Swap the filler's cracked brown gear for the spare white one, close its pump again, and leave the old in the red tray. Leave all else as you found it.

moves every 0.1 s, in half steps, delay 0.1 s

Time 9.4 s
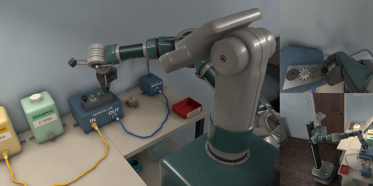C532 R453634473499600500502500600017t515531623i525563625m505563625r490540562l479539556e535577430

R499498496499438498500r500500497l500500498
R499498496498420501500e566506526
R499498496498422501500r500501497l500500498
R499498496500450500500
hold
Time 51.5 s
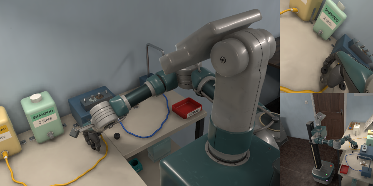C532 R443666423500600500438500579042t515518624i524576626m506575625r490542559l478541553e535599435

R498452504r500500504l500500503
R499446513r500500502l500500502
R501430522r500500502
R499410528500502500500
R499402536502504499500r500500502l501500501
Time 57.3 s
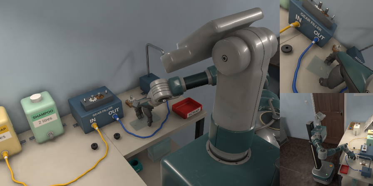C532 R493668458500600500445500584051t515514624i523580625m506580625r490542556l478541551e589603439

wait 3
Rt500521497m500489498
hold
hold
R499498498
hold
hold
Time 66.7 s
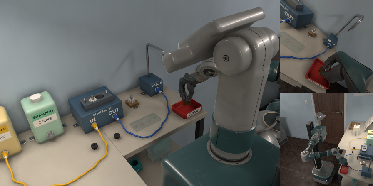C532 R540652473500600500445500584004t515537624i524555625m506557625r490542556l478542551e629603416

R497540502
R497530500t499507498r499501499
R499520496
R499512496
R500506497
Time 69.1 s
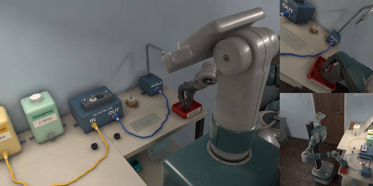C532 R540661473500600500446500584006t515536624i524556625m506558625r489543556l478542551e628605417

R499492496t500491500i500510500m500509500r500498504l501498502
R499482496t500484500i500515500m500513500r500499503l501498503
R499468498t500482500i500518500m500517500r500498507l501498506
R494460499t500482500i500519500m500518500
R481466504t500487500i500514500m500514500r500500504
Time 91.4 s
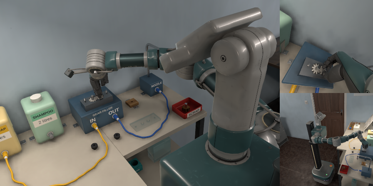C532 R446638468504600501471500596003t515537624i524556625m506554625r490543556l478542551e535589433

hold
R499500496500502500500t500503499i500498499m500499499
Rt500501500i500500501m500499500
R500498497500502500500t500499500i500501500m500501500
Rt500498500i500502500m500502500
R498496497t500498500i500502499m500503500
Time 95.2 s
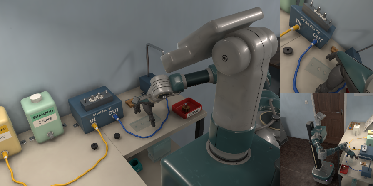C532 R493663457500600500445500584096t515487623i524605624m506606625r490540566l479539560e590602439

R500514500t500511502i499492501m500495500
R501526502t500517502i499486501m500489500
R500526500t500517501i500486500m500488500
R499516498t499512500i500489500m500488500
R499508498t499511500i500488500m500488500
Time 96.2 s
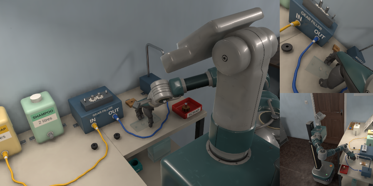C532 R493668458500600500445500584053t515511625i524579626m506579625r490540566l479539560e590605439

Rt502520497i499492499m500497499r500500497
Rt502520497i499490499m500493499l501500497
Rt502521496i499487498m500490498r500500497l501501497
R500492497t502520497i499486498r500500497
R498484497l500500498
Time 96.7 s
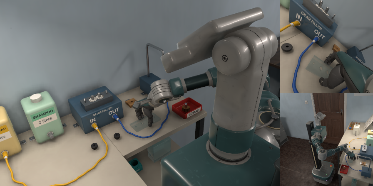C532 R493668458500600500445500584051t515515624i524580626m507581625r490540562l479539556e590605439

R493472498r500500497l500500498
R487460499
R480442503r500501497l500501498e487470502
R471426504500502500500e475462503
R465412503e472460503
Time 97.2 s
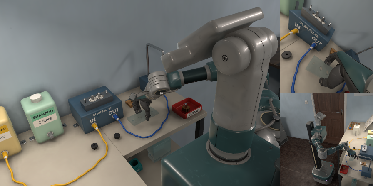C532 R490658458500600500445500584051t515514624i524580625m507580625r490540559l479540553e588601439

R461404504r500501498l500501498e467460502
R455402506e458458501
R443410507e446460500
R427428509r499501499
R415450513
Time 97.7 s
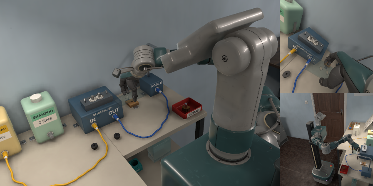C532 R478634460500600500446500584051t515514624i524580625m507580625r490542556l478541551e577590440

R403476514
R399494515503502500500
R403502514
R415504513
R433504510
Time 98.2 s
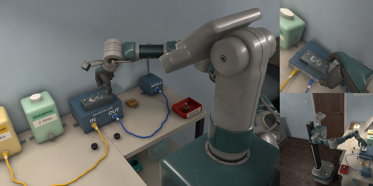C532 R452630465501600500446501584051t515514624i524580625m507580625r489542556l478541551e552587438

R449504508
R468506504
R483508500
R494506499
hold
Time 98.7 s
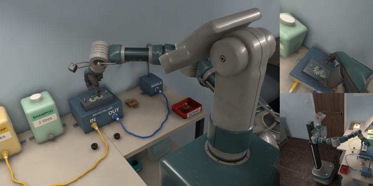C532 R442632467500600500446500584051t515514624i524580625m507580625r489542556l478541551e539588435

hold
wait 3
R502498496
R504502495
R502506496
R499510496
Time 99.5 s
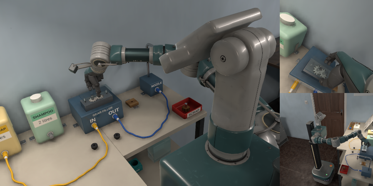C532 R443633467500600500446500584051t515514624i524580625m507580625r489542556l478541551e540588435

R499510496
R499510496
R500510497
R500510497
R500510497
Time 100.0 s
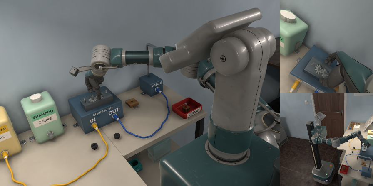C532 R443636466500600500446500584051t515514624i524580625m507580625r489542556l478541551e540590435

R500510497
R500510497
R499510496
R499498498500500500500
hold
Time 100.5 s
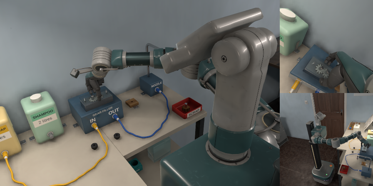C532 R443637466499600501446499584051t515514624i524580625m507580625r489542556l478541551e540591436

hold
hold
hold
hold
R499500496
R499502496
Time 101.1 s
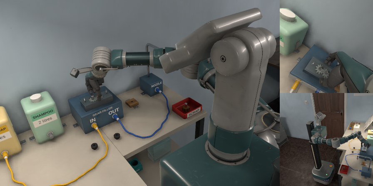C532 R443637467500600500446499584051t515514624i524580625m507580625r489542556l478541551e540591436

R499504496m499492499r500501500
R500504497
R500506497
hold
hold
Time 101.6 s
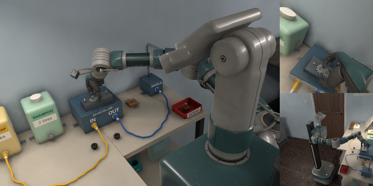C532 R443638466500600500446499584051t515514624i524580625m506580625r490543556l478541551e540591436

R500502497499502498500t501512498i499493499m500496499
R500502497499504498500t500501500i500499500m500499500
R500502497500504500500t500499500i500501500m500501500
Rt500498500i500502500m500501500
Rt501498500i500502500m500502500
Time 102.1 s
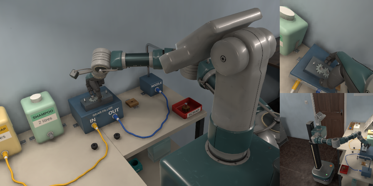C532 R443638466500600500448500585054t514512624i524581625m506582625r490543556l478541551e540591436

R498498497t501498500i500503500m500503500
R498492497t500492500i500507500m500508500r500499502l500499502
R499482496t500488500i500511500m500512500r500500504l501498505
R500470497t500490500m500509500r501497505l500499504
R501462494r500498506
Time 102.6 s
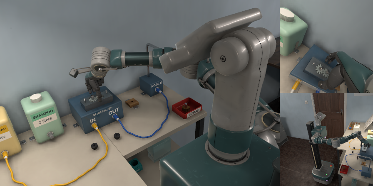C532 R443636466500600500448500586073t515503624i524591625m506592625r490542559l478540554e539591435

R499468478500496500500r500500504l500500502
R500480456500494500500r500501503
R501490430500494500500r500500502
R501492410500494500500l500500502
R498494400500494500500r500499501
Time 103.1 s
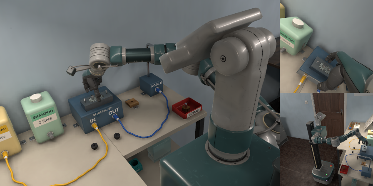C532 R443630456500600500445500584079t515500624i524593625m506594625r490541565l478540557e541587435

R500498398500494500500r500500501
R500518406r500500501l501500501
R500540416499494498500
R499566431499494498500l501500501
R499582448500494500500
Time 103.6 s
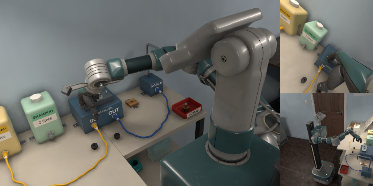C532 R443635431500600500441500580079t515500624i524593625m506594625r490540566l479540559e539585434

R501584464500494500500l500499501
R500578473
R499564478500498500500
R499550481500496500500
R501532487
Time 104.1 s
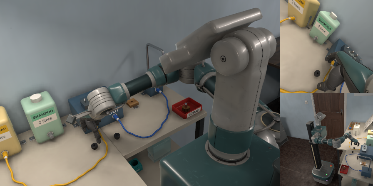C532 R443655424500600500438500578079t515500624i524593625m506594625r490540566l479539560e536594435

R501520492
hold
hold
R499500498
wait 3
R498512497t500506500i500494500m500494500
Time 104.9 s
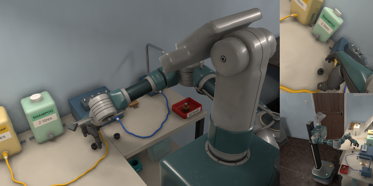C532 R443660423500600500437500578079t515500624i524593625m506594625r490540566l479539560e536597435

R498526497t500511500i500489500m500489500
R498532497t500512500i500488500m500488500
R499530496t500511500i500488500m500488500
R500522497t500511500i500488500m500488500
R500516497t500510500i500488500m500488500
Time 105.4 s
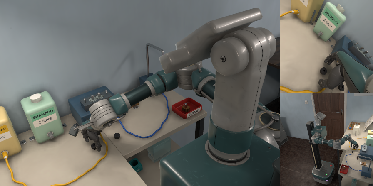C532 R442665422500600500437500578055t515511624i524581625m506581625r490540566l479539560e535600435

R500508497t500509500i500488500m500488500
Rt500510500i500488500m500488500
Rt500510500i500494500m500489500
Rt500511500i500494500m500495500
R499500498t500501499i500498499m500499499
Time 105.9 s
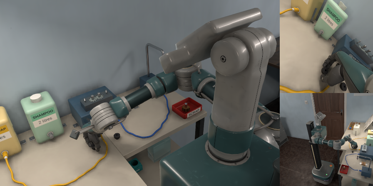C532 R443668422500600500437500578022t515526625i524563626m506563626r490540566l479539560e535602435

Rt501507498i499495499m500496498r500500498l500501498
Rt501512495i498492497m500492496r500500497l501500497
Rt501511497i499495499m500494498l501501497
R500498497t501511497i499493498m499493498r500500497l501501497
R500490497r500500497
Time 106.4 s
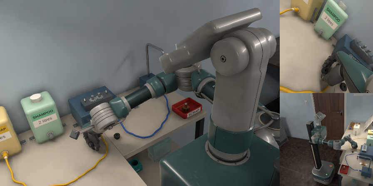C532 R443668423500600500437500578019t515528624i524561625m507562625r490540564l479539557e535602435

R499478498l500500498
R497470502500496500500m500494498r500500497l500500498
R497464510500494500500
R494446519500490500500t501512497r500501497l500501498
R491430524500486500500
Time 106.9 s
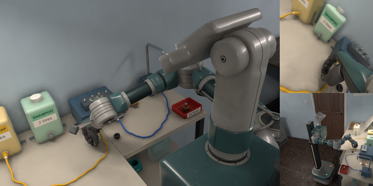C532 R442662424500600500435500576018t515528624i524561625m506561625r490540560l479540554e536599435

R491418532502484499500
R489410536500482500500r500501498l500501498
R486406542500482500500
R484410546500482500500
R481428559500482500500r499501499
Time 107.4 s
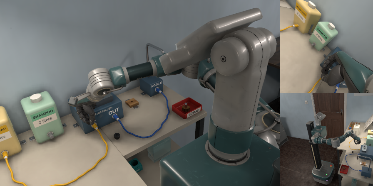C532 R440640433500600500425500566018t515528624i524561625m506561625r490542557l478542551e540589435

R478448571500480500500
R477476577500482500500m500494497
R477496574502484499500t501514497i499493498m500493497r500501500
R481506561503486500500t501516496i499492498m500492497
R484506546501490502500t501517496m500492497
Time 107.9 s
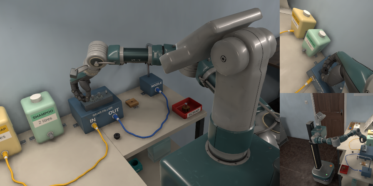C532 R434629452500600499415501552018t515527624i524561625m506561625r490542556l478542551e538589434

R492508526501494502500t502517495
R497508512503496500500i498492497m499491496
R500504503t502511497i498494498m499494497
R499502498
R499500496500500500500
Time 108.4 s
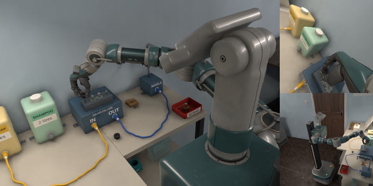C532 R432631459500600500412500547018t515528624i524560625m506561625r490543556l478542551e535592434

R499500496t501512497
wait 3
R499500496
R499502496
R499506496
R499508496
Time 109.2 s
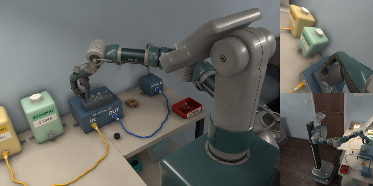C532 R432632459500600500412500547018t515527624i523561625m506561625r490543556l478542551e535592434

R500508497
R500506497
hold
R500498497t501515496i499493498m500494498
hold
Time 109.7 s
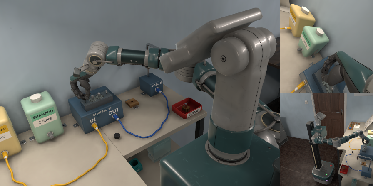C532 R431633459499600500412499547018t515527624i523561625m506561624r490543556l478542551e535593434

hold
Ri499492497m500493497
hold
hold
Rt501511497i499495498m500495498
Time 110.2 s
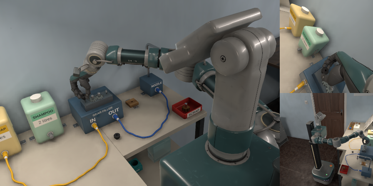C532 R432633459500600500412500547018t514528624i524560625m506561625r490543556l478542551e535592434

R499500498
R500500500
R500504497t502512497
R500504497
R500504497
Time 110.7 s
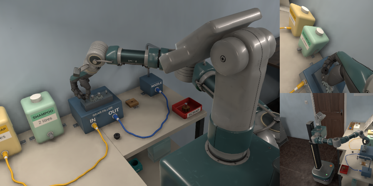C532 R432633459500600500412500547018t514527624i524560625m506561625r490543556l478542551e535593434

R500504497
hold
Ri499494499m500494498
Rt502514496i499493498m500493497
Rt502516496i498492498m500492497
R500502497499510498500
R499502496499536498500
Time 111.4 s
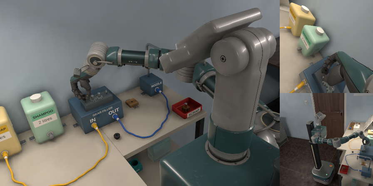C532 R432634460500600500412499547018t515528624i524560625m506562625r490543556l478542551e535593434

R499500496500558500500
R499502496500566500500
R500500497500558500500
R499500496502534499500
R499502496
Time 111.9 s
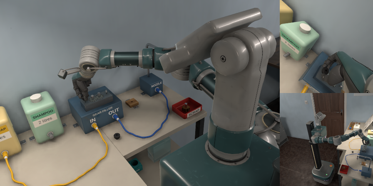C532 R432634460500600499441500581018t514528624i524560625m506562625r490543556l478542551e530588431

Rt504516495i499492497m500491496
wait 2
Rt502510498i499495499m499495498
R498500494t500502500i499499500m500499500
Rt500499500i500501500m500501500
Rt500498500i500502500m500501500
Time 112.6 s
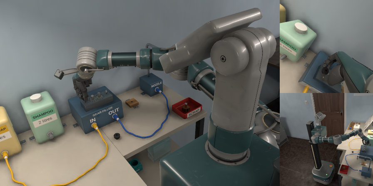C532 R432634460500600500445500584019t513527624i524561626m506563625r490543556l478542551e529588430

Rt500498500i500502500m500502500
R497502492t500498500i500503500m500502500
R493500478t501497500i500507500m500505500r500499502l500499502
R496498468t501499500i500506500m500505500r500497504l500499503
R522498489m500503499r500498506l501498506
R544498520t501501500m500498498r500499504l500499504
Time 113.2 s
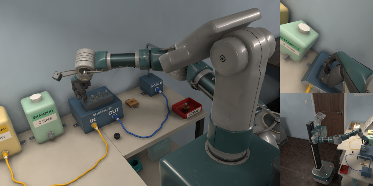C532 R431634456500600500445500584031t514524624i524568626m506573626r490542558l478541552e529587430

R530498540m500494498r500500502l500500503
R497500540i498495499m500494498r500500502l500500502
R460500507m500497500
R446500470r500500502
R470498453m500500501r500500502l501500501
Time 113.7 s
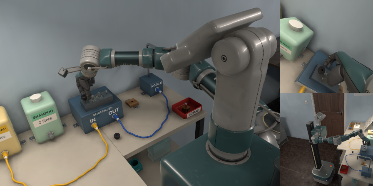C532 R433634463500600499445501584030t513523624i524569625m507569624r490540563l478540558e529588430

R506498458t505505500r500500502
R544496492t501502500r500500502l500500501
R556498526
R534500542m499493498l500499501
R497500537m499493498
